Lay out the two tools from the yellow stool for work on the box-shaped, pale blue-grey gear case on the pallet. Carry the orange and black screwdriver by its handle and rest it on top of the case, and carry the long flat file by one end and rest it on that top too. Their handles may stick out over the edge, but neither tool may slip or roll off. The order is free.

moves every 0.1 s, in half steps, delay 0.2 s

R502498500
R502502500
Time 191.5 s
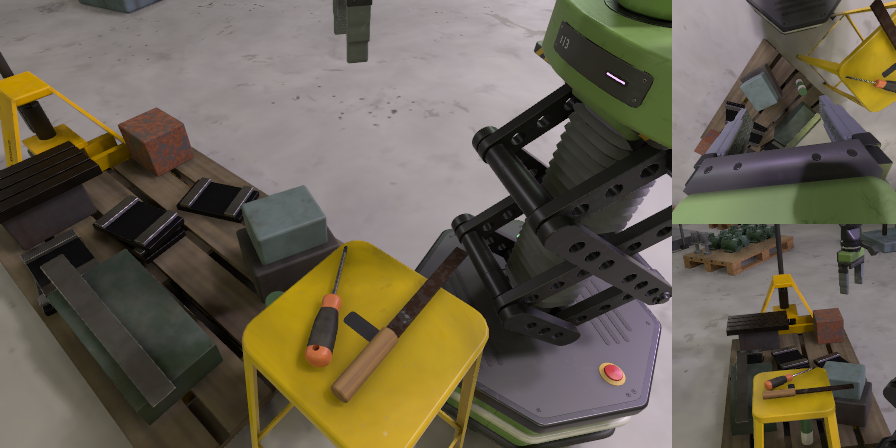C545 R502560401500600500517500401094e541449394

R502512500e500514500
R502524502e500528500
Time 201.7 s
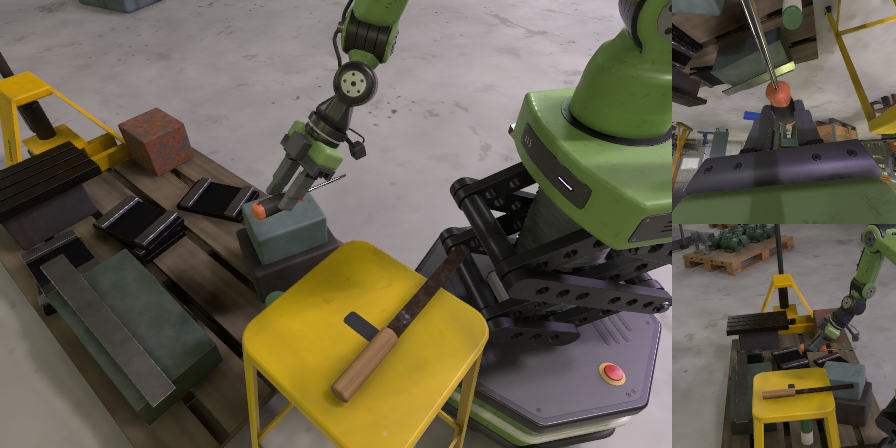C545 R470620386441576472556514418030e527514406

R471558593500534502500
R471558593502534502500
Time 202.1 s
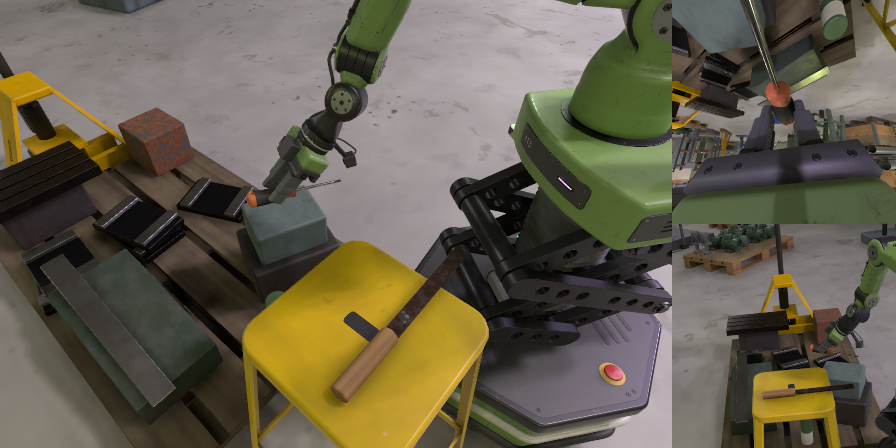C545 R463633405436576487535514407030e526527413

R475562587500532500500
R479572572500526500500
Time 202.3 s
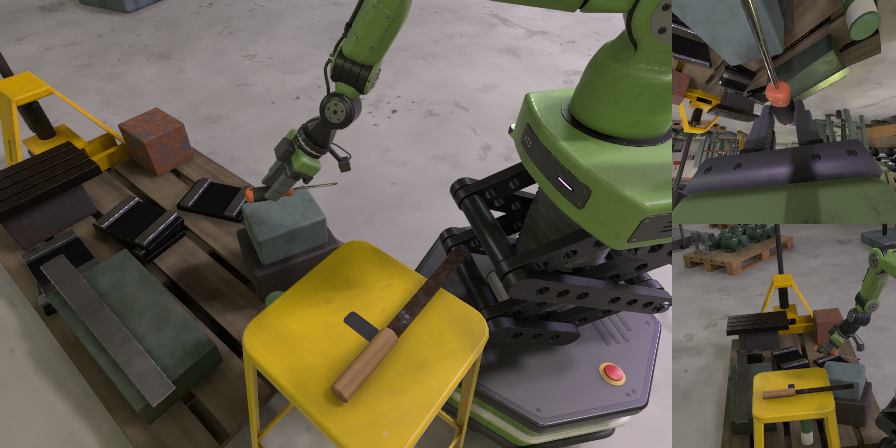C545 R460639415435576495523514404030e526534415

R483580556500520500500
R489578533502514500500
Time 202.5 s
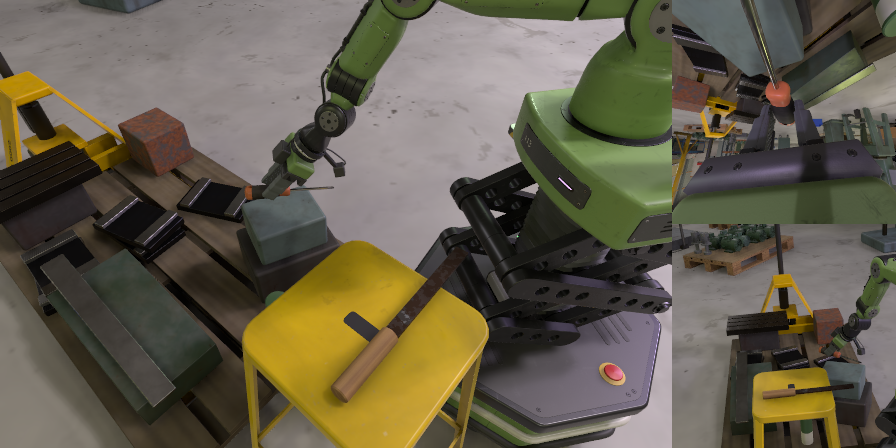C545 R457646424435576502512514402030e526543417

R496568517502508502500
R498554504
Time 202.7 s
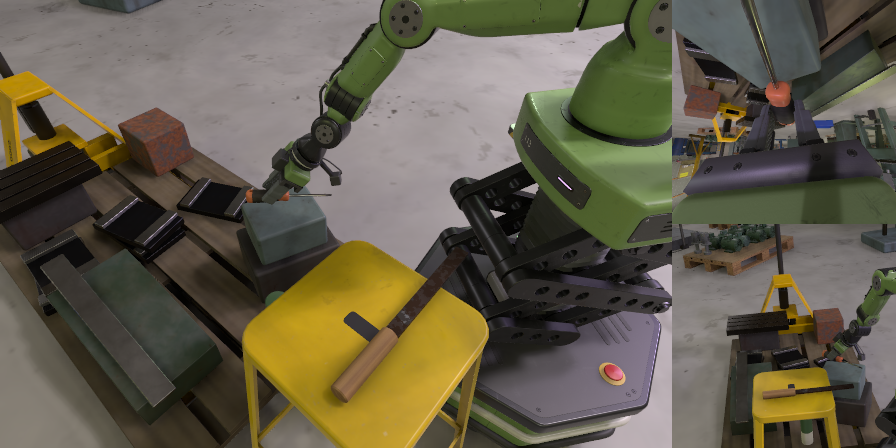C545 R456656429435576506506513401030e528553418

R500542500500500500500
R500530496
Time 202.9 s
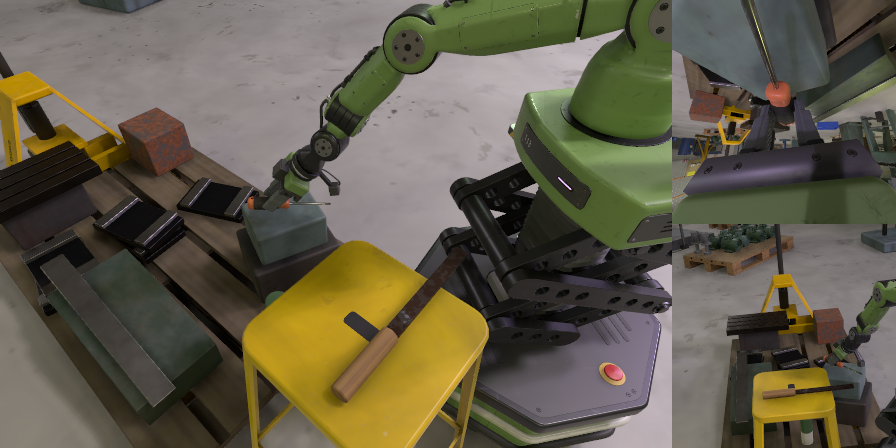C545 R455663430435576509503514401030e529563416

R502524498
R502516498
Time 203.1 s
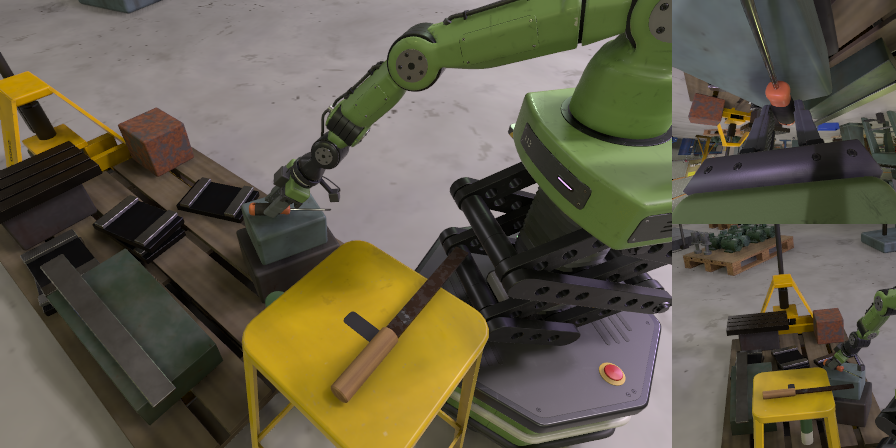C545 R455667431435576508504514401030e531570415

R502508500
R502504498
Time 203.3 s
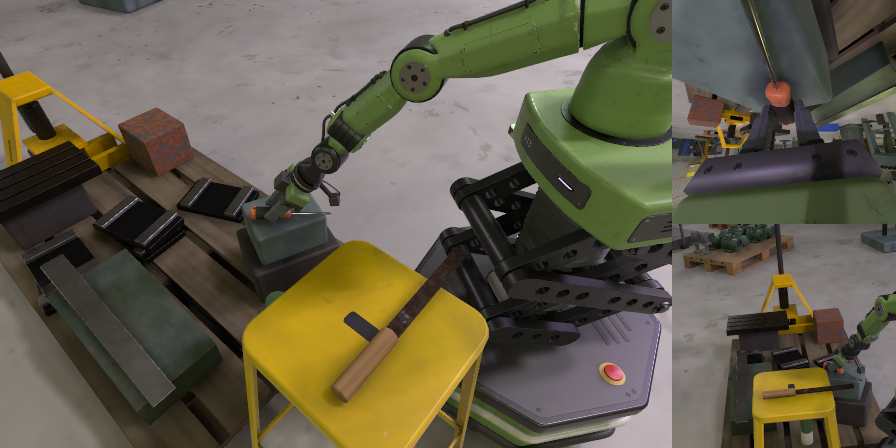C545 R455670430435576508504514401030e533574414

hold
hold
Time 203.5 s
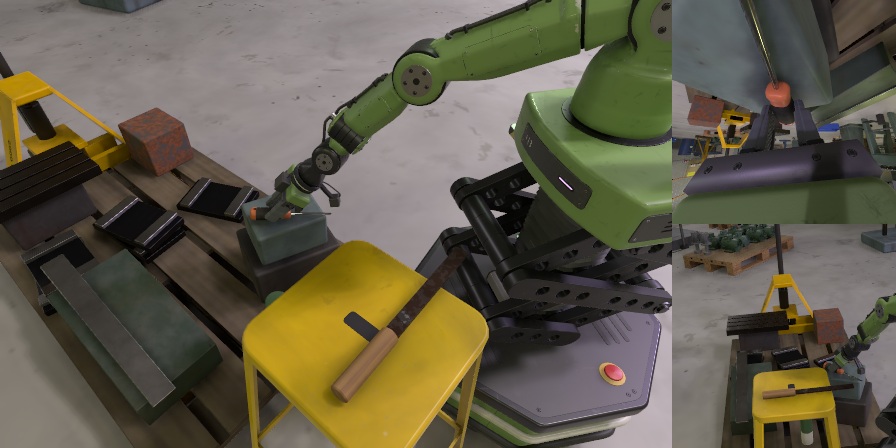C545 R455670430435576508504514401030e533576414

R500498500
hold
hold
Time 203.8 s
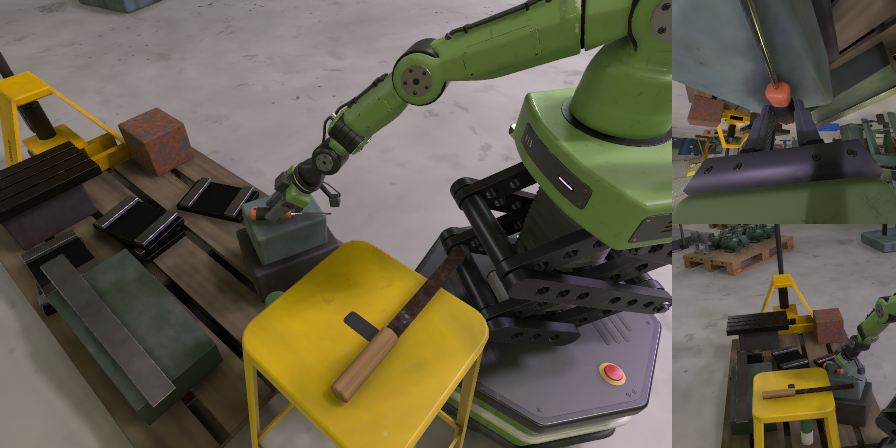C545 R455670430435576508504514401030e533576414

hold
R502496500
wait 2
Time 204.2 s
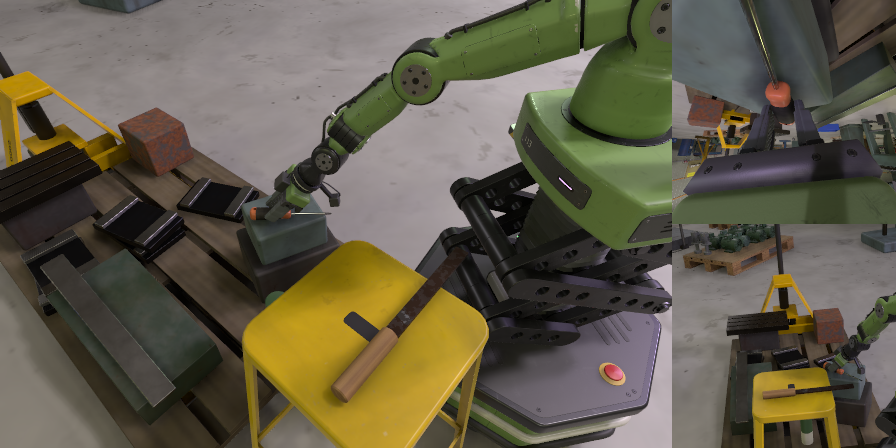C545 R455670430435576508504514401030e533575414

hold
R500498500500500500520
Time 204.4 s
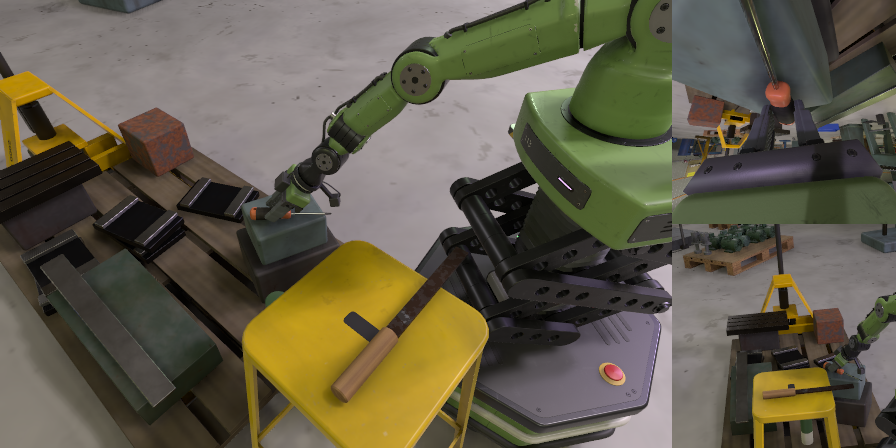C545 R455670430435576508504514401030e533575414

hold
hold
hold
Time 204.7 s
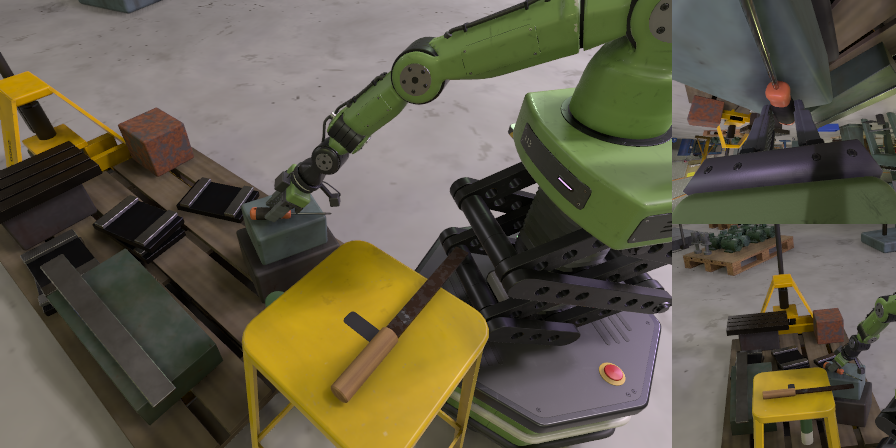C545 R455670430435576508504514401030e533575414

hold
hold
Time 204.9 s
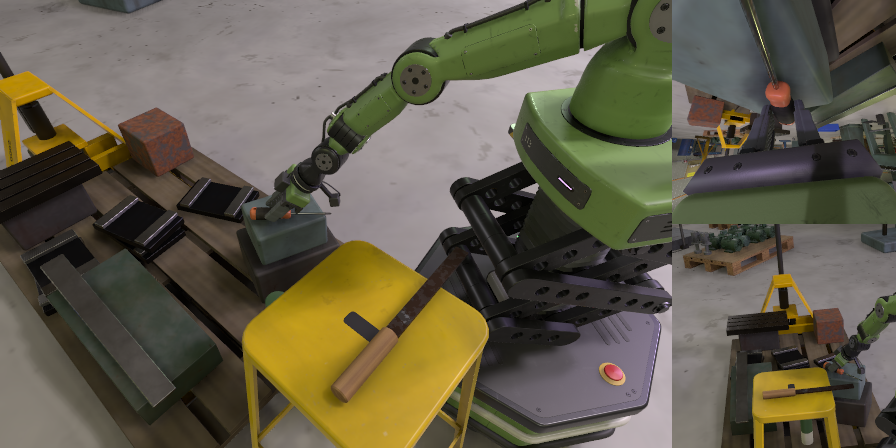C545 R455670430435576508504514401030e533575414

R502494500
R508486497
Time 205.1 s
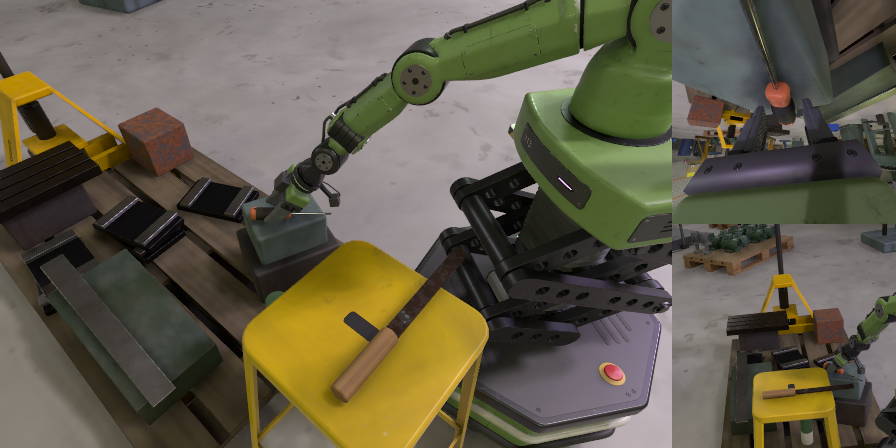C545 R455670430435576508504514401050e533575414

R516472496
R525444493
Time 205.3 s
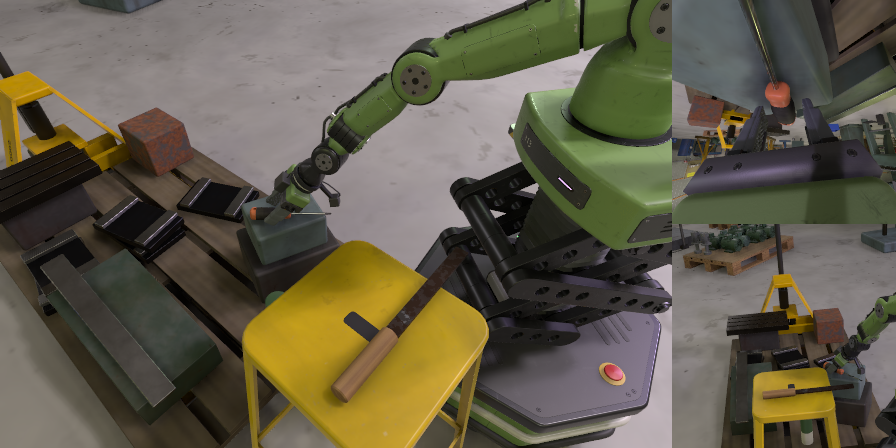C545 R455670430435576508504514401050e533575414

R537422486500496498500
R549416465501490492500
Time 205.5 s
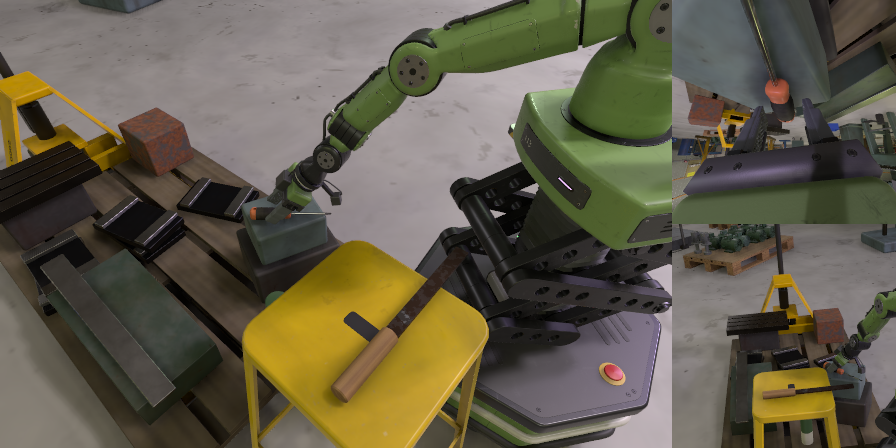C545 R457667430435576508504514401050e531570415

R559422446503486486500
R562424432504482481500
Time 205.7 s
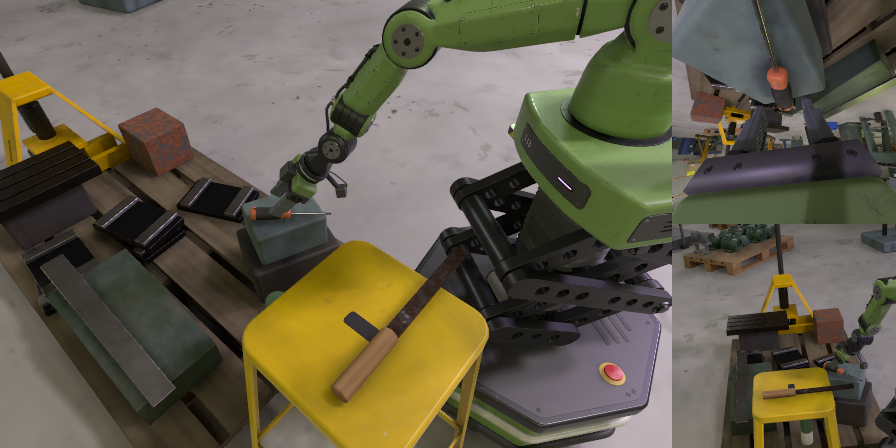C545 R460660429435576508505514401050e529558417

R563426429506482481497
R565430427506480481500
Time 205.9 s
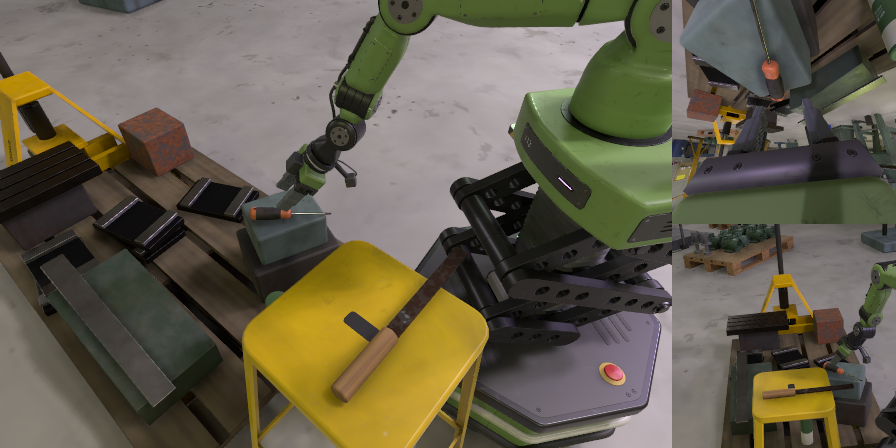C545 R466652423439579506510515402050e526545416

R565432427504480481500
R565432427504480480500
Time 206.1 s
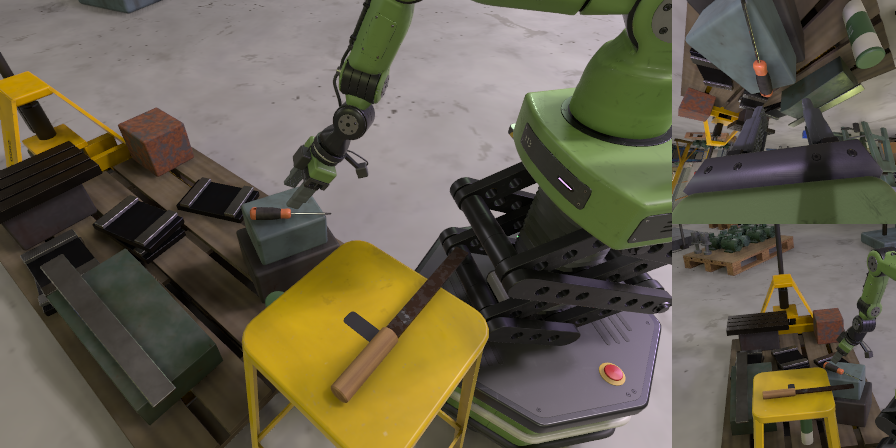C545 R473644416444582504517516403050e525533413

R567432425504480480500
R569436423504480480500
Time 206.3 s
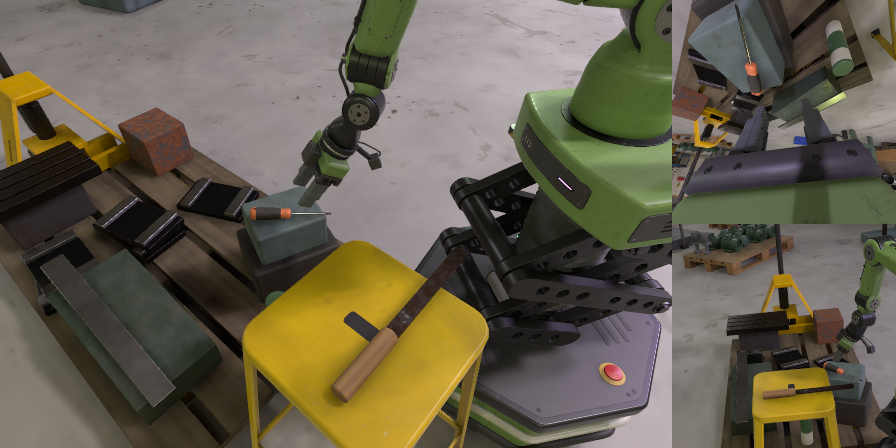C545 R479637409449586501525517405047e525523408

R569438423504480481500
R569440423506480481500
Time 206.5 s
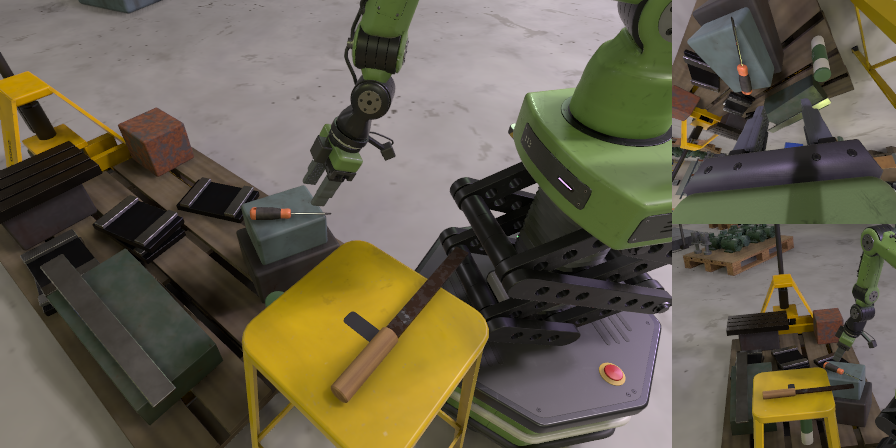C545 R486630401455589499533516407047e527514403

R571442423506480479500
R572444420504480480500
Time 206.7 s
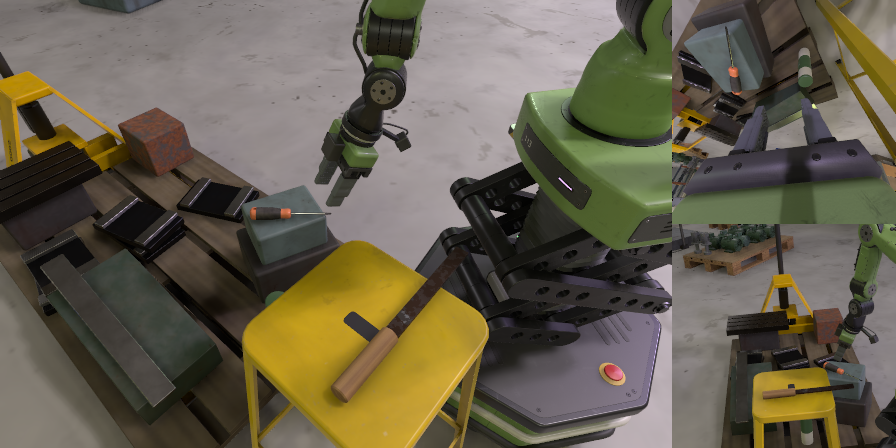C545 R493624393461592498540515410047e529506397

R574448420504480480500
R574450420506480479500e541448446
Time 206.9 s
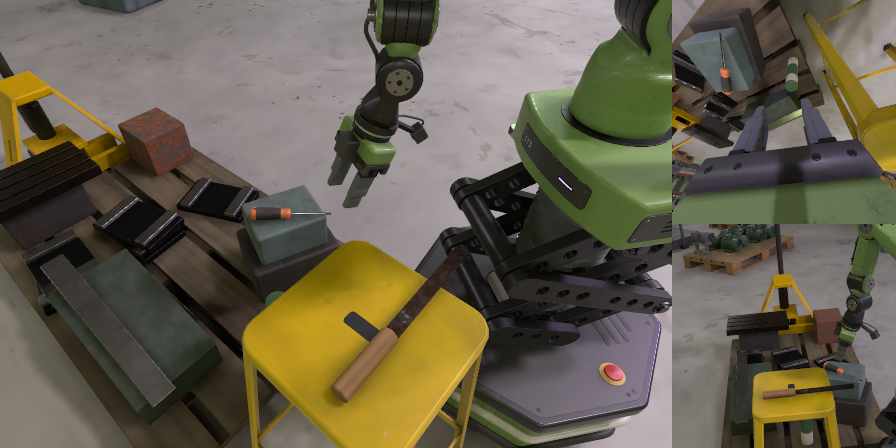C545 R501618386467594497548514413047e532498390

R576452418506480481500
R576456418504482481500
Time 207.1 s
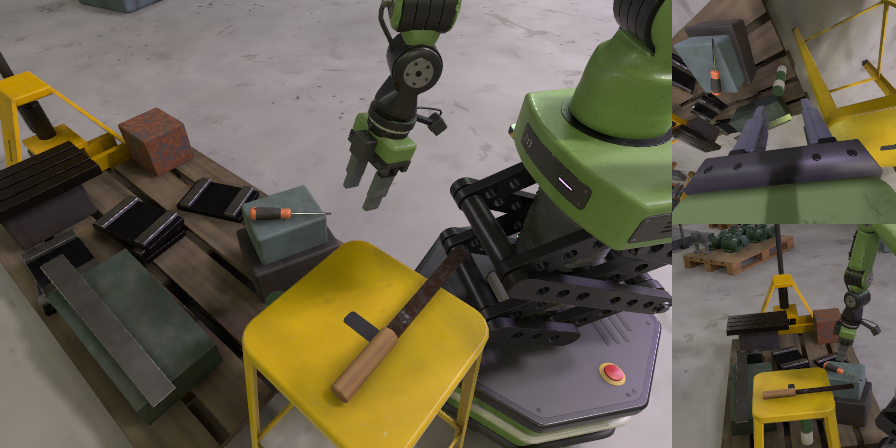C545 R506614380472596497553512416047e536492384

R576462418504482481500
R576468418504480480500
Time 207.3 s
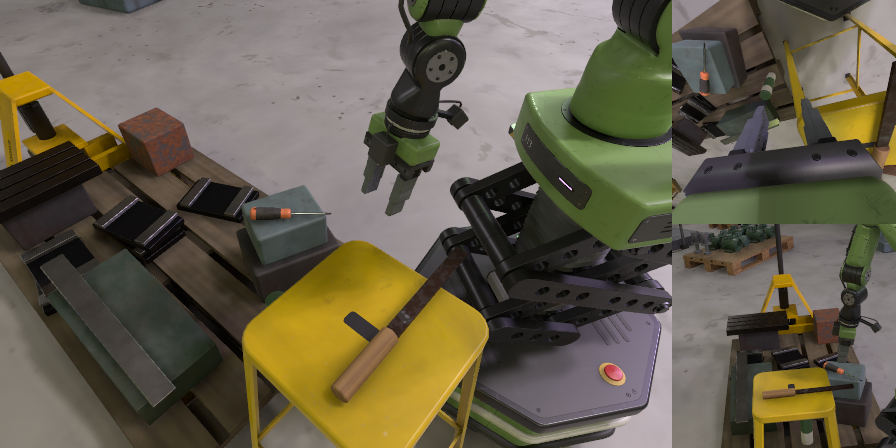C545 R516607369481598497561510421047e541487379

R573476422504482481500
R562496436505486485500
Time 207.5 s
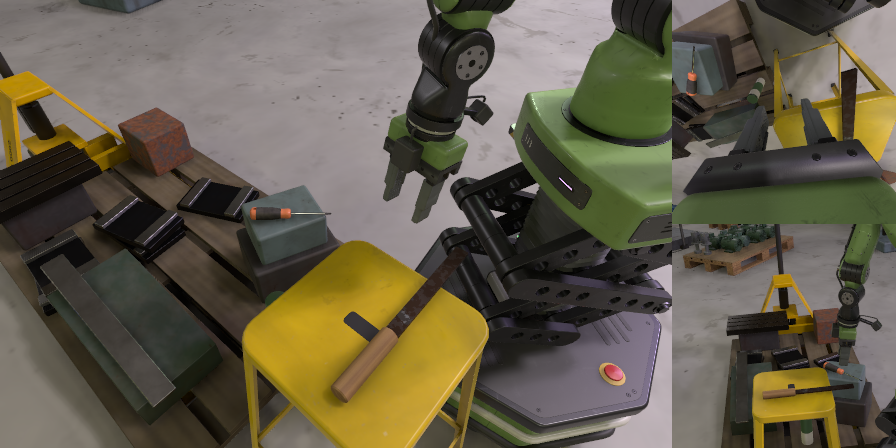C545 R524603360487599498567507426047e546483373

R547516451503488490500
R527526471501492492500
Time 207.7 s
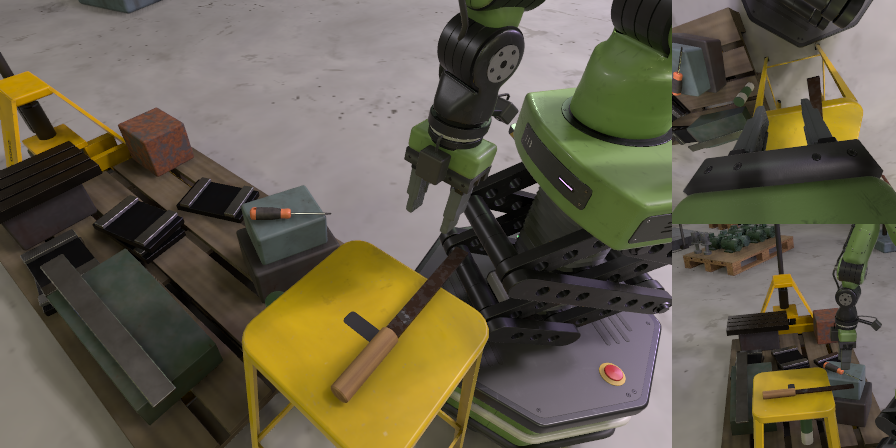C545 R532601352494600499572503431047e549481368

R511524489
R504514500
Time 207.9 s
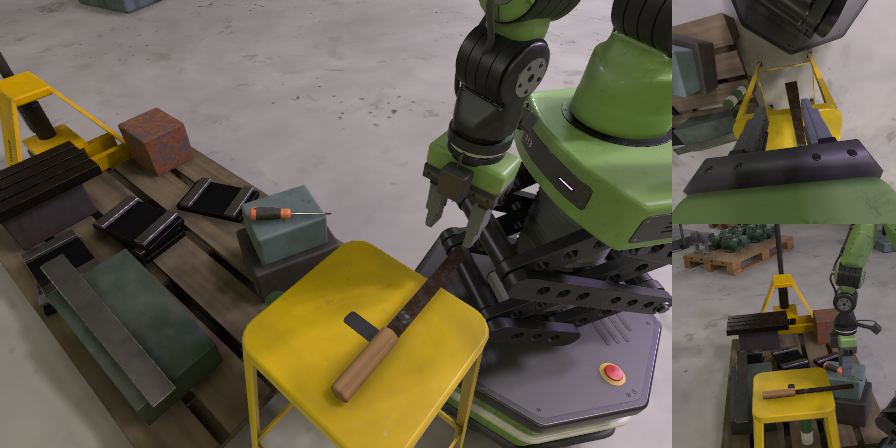C545 R537602346498600500575502434047e549482364

hold
hold
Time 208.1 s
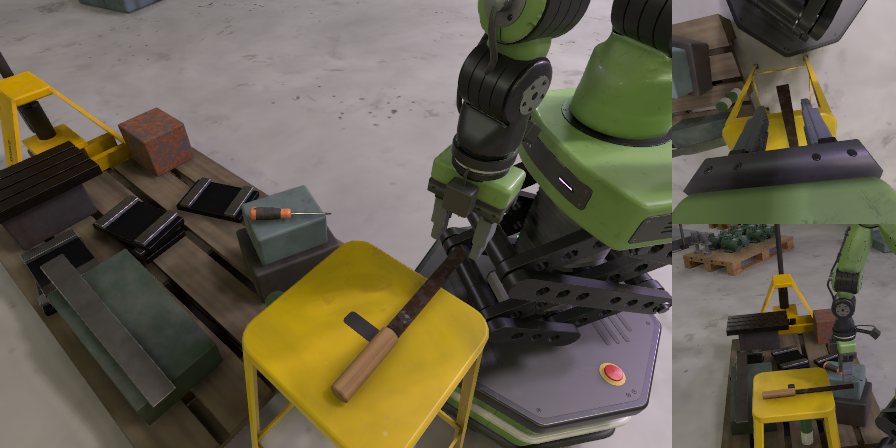C545 R538605345500600501576500435047e547485362

hold
R500508500
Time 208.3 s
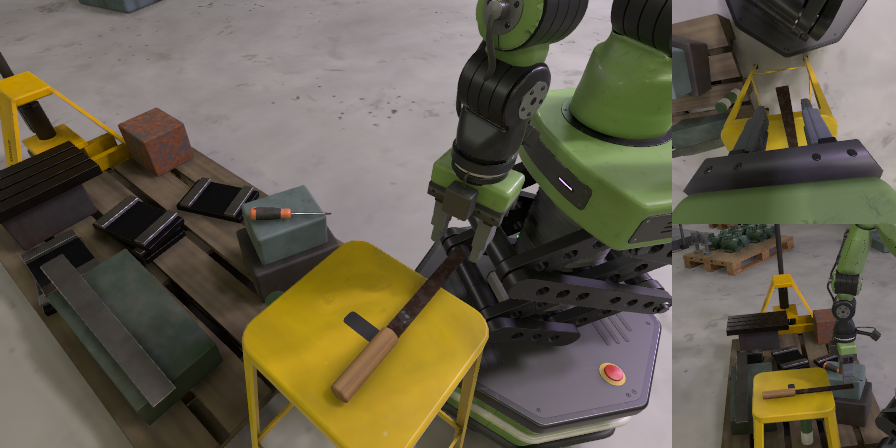C545 R538606345500600500576500435047e547485361

R500520500
R500532500
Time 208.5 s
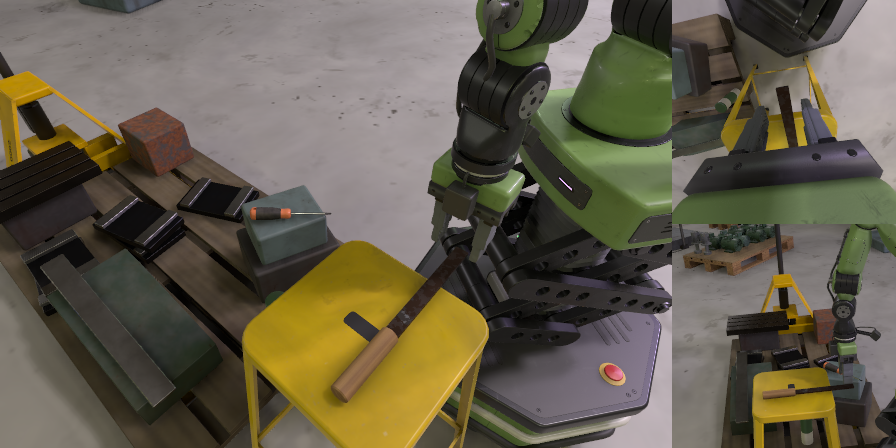C545 R538606345500600500576500435047e547485361

R502536500
R502530500
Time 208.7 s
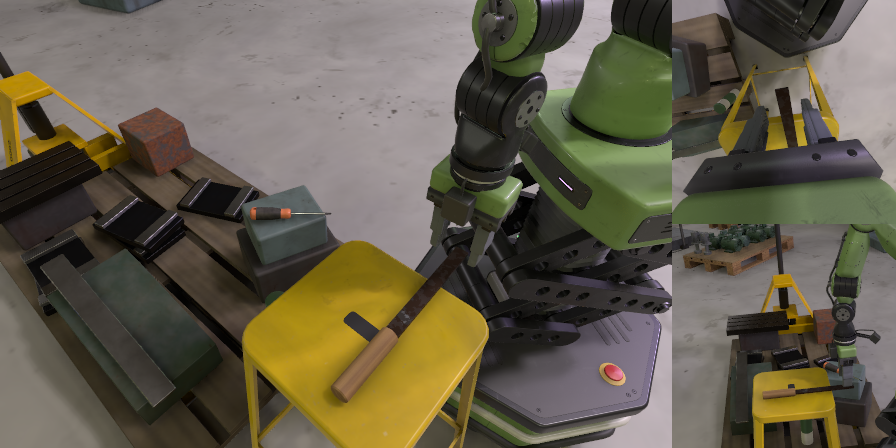C545 R538609345500600500576500435047e545487361

R500520500
R500508500
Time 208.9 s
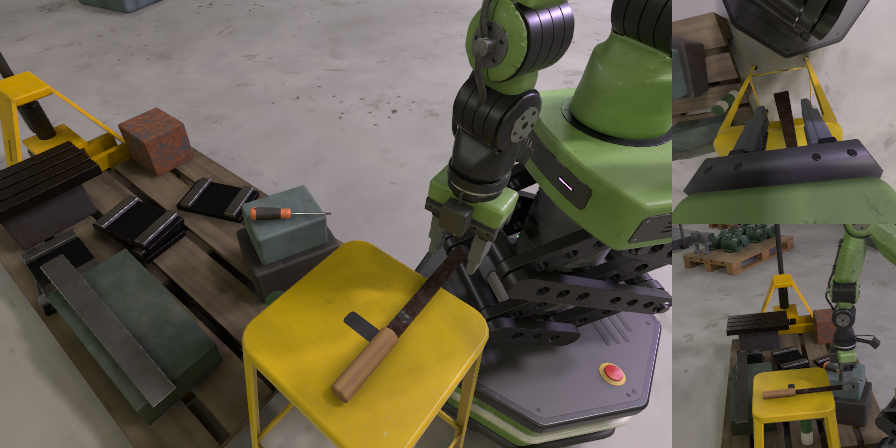C545 R538613344500600500576500435047e543491359

hold
R502498502
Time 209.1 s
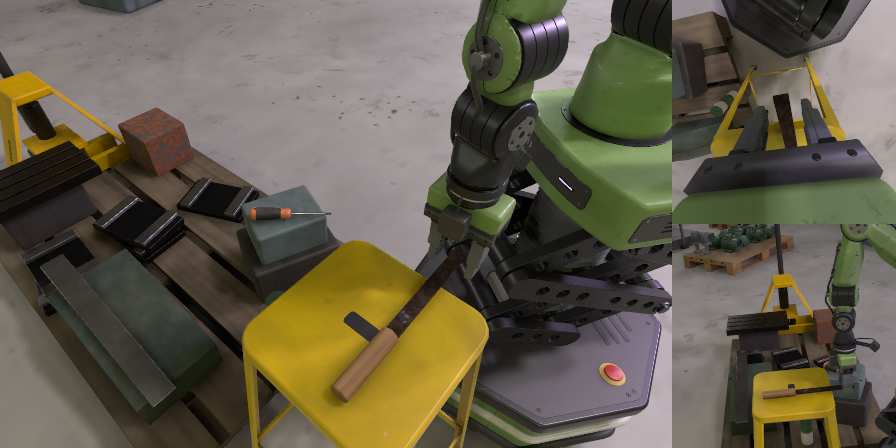C545 R538615344500600500576500435047e541493358

R502498502500500500460
R500498502500500500460
R500498500500500500460
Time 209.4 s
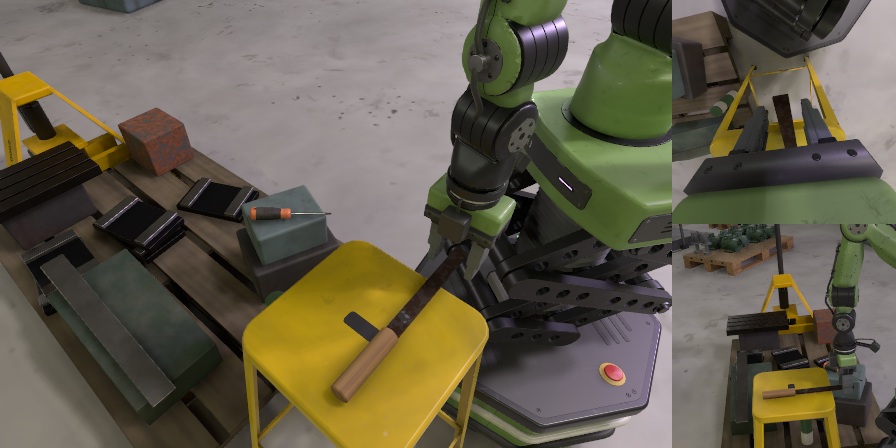C545 R538615344500600500576500435047e541493358

R500498502500500500460
R502498502498500500470
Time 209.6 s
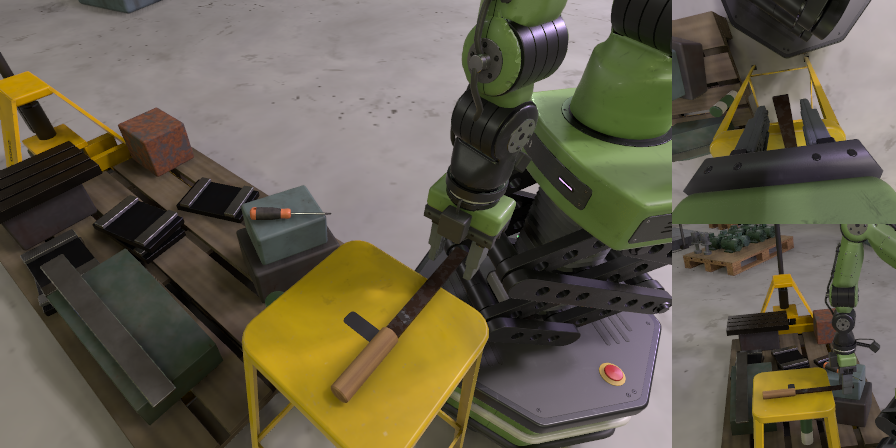C545 R538615344500600500576500435038e541493358

hold
R500494500
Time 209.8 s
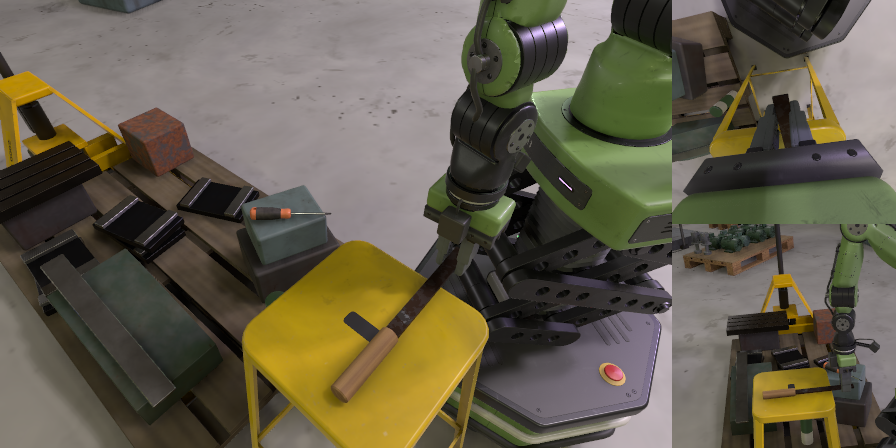C545 R538615344500600500576500435019e541493358

R500484500
R500472500500500502500
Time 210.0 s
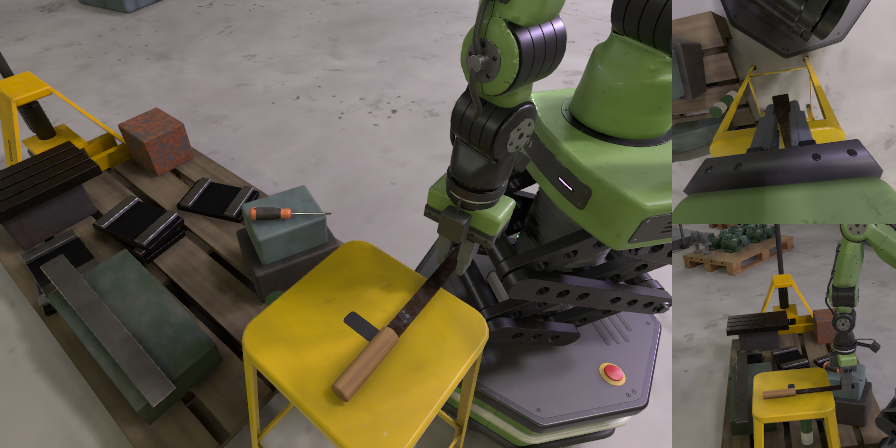C545 R538616345500600500576500435019e541493358

R500452500
R500436500
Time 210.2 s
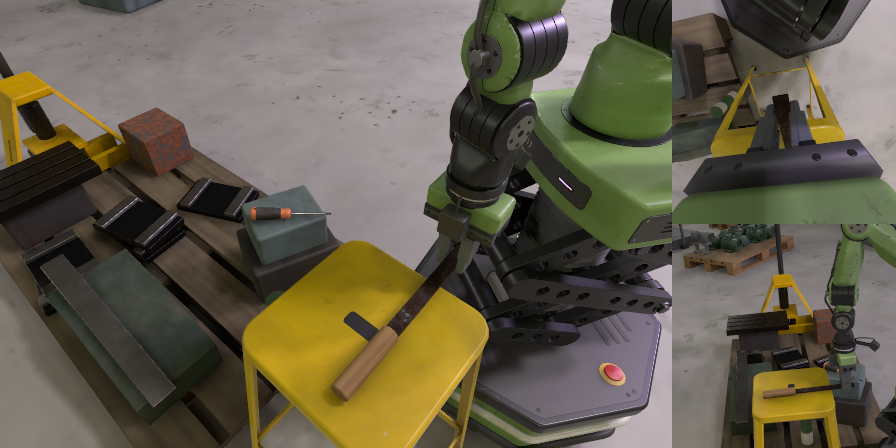C545 R538614344501600501576500435019e541493358

R500432502
R502438502
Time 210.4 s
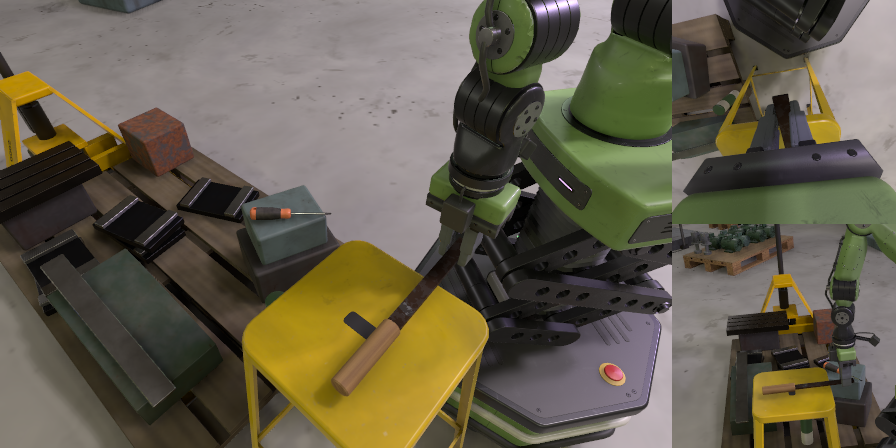C545 R538609344500600501576500435019e544489359

R500454502
R500470500
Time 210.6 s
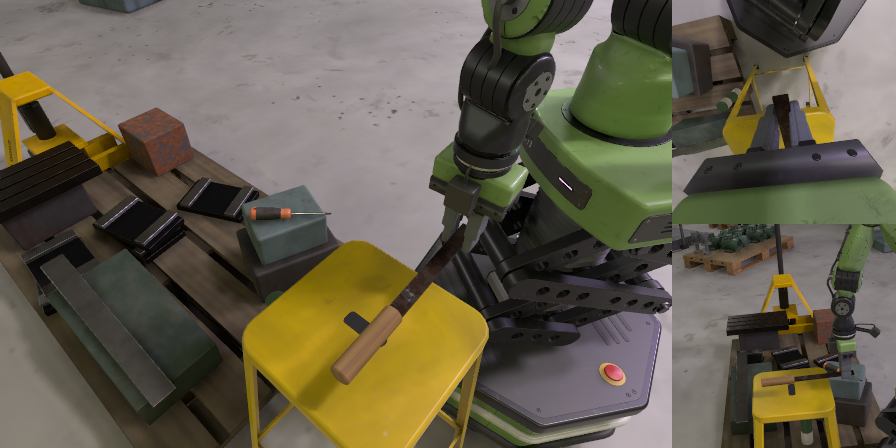C545 R538602344500600501576500435019e549483362

R500484500
hold
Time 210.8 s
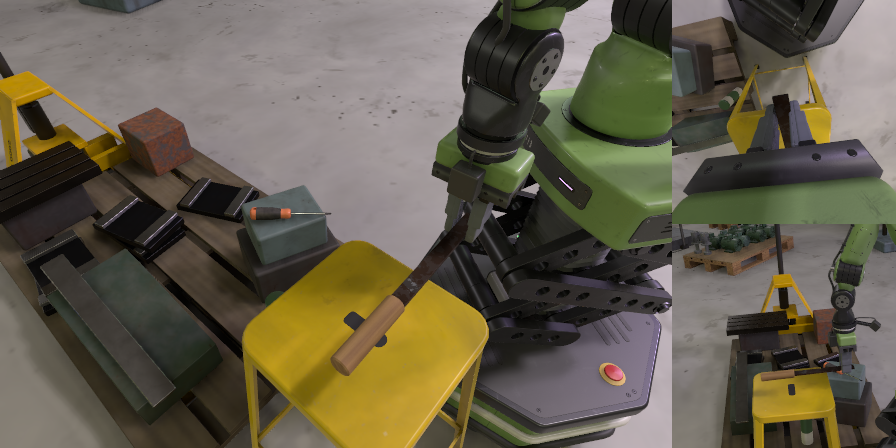C545 R538598345500600501576500435019e553479364

hold
hold
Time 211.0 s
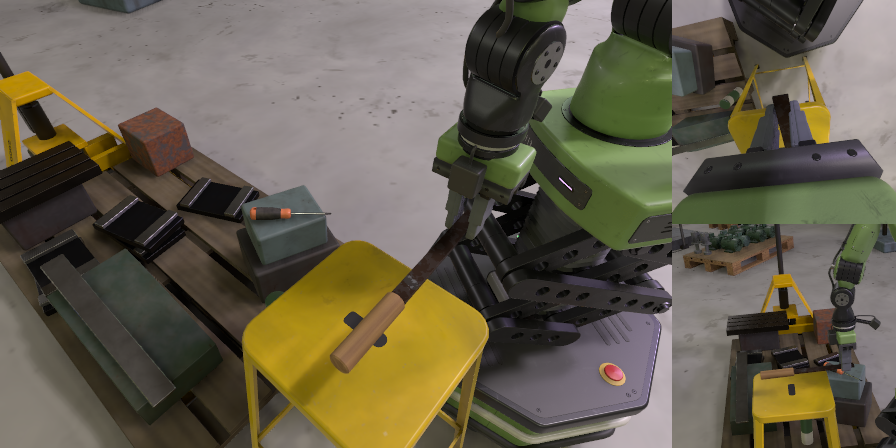C545 R538597344501600501576500435019e554478364

R500496502496500502500
hold
R495494513
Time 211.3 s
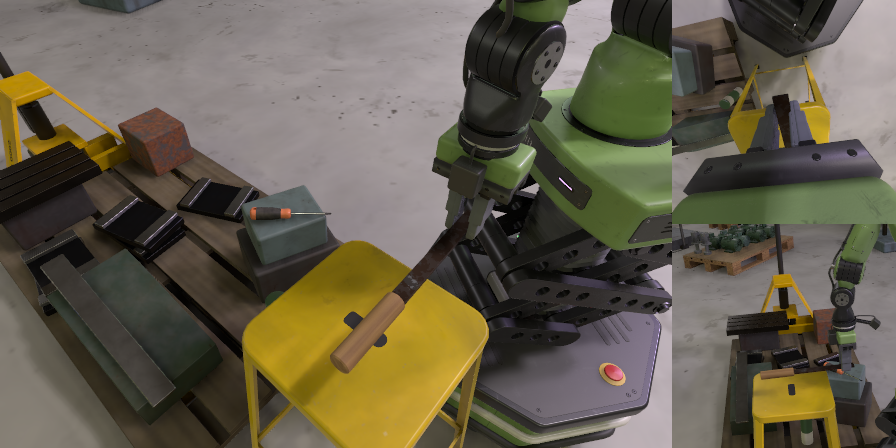C545 R538597344501600501576500435019e554478364

R489492529498502502500
R479490554498506502500
